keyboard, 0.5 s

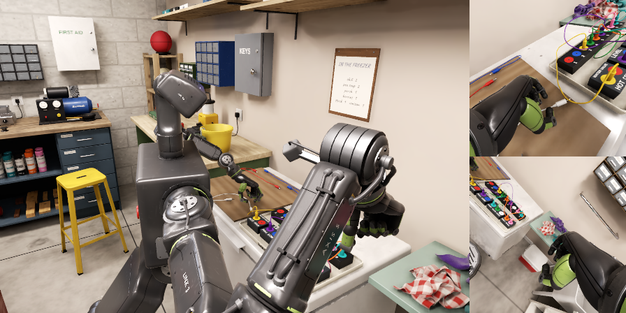R 209 318 435, 0 100 0, 71 0 70, 12, tips 18 28 107, 17 66 108, 6 44 74, -10 40 66, -21 39 60. L 73 656 1186, 4 91 -42, -99 -1 -11, 11, tips 18 -29 107, 18 -66 108, 6 -44 74, -10 -40 66, -21 -39 60. Base. Camera 686, 0 34 94, 100 0 0

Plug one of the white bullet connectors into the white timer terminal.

L> d1 s1
